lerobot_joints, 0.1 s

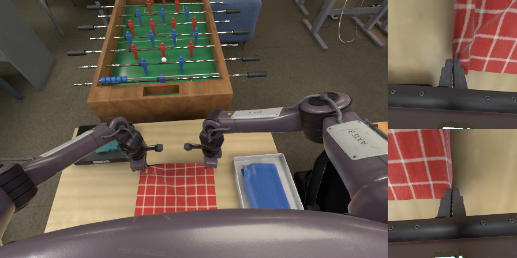R joints 65 19 -112 74 -55 -13 57, 420 -91 39, -4 0 -100, 100 -3 -4, 2. L joints 40 34 -71 74 -66 -33 24, 430 187 39, -3 0 -100, -100 3 3, 2. Torso joints 878. Base. Camera 124 -5 814, 52 -4 -85, -7 -100 0
{"right_j1.pos": 64.7, "right_j2.pos": 19.0, "right_j3.pos": -112.3, "right_j4.pos": 74.1, "right_j5.pos": -55.2, "right_j6.pos": -13.4, "right_j7.pos": 57.3, "right_grip.pos": 1, "left_j1.pos": 40.1, "left_j2.pos": 34.5, "left_j3.pos": -70.9, "left_j4.pos": 74.4, "left_j5.pos": -66.2, "left_j6.pos": -32.9, "left_j7.pos": 24.1, "left_grip.pos": 2, "t1.pos": 877.7, "forward.pos": 0.0, "left.pos": 0.0, "turn_left.pos": 0.0}

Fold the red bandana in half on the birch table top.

{"right_j1.pos": 64.7, "right_j2.pos": 18.9, "right_j3.pos": -112.3, "right_j4.pos": 74.0, "right_j5.pos": -55.4, "right_j6.pos": -13.3, "right_j7.pos": 57.3, "right_grip.pos": 0, "left_j1.pos": 40.2, "left_j2.pos": 34.4, "left_j3.pos": -70.8, "left_j4.pos": 74.2, "left_j5.pos": -66.4, "left_j6.pos": -32.9, "left_j7.pos": 24.1, "left_grip.pos": 4, "t1.pos": 877.8, "forward.pos": 0.1, "left.pos": 0.0, "turn_left.pos": 0.0}
